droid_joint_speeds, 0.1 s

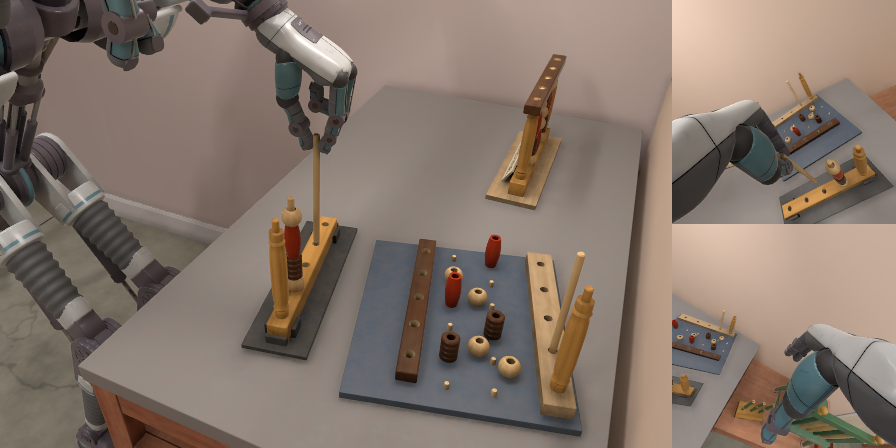R joints 130 64 -50 105 -98 107 -145, 643 -392 512, 0 0 -100, 100 0 0, 119, tips 21 -14 152, 30 130 154, 6 130 155. L joints 138 27 -91 119 69 -97 103, 650 -40 264, 1 -1 -100, -97 -22 -1, 0, tips 21 -44 153, 24 -69 155, 9 -56 79. Torso joints 376. Base. Camera 1012 -674 627, -38 73 -57, 89 46 0

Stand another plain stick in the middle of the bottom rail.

[0.00, -0.01, 0.00, 0.00, 0.00, 0.00, 0.00, 0.00, 0.000, 0.000, 0.000, 0.000, 0.000, 0.000, 0.000, 0.000, 0.000, -0.12, -0.04, -0.07, 0.17, -0.13, -0.02, 0.22, 1.00, 0.000, 0.000, 0.000, 0.000, 0.000, 0.000, 0.000, 0.000, 0.000, -0.001, 0.000, 0.000, 0.00]
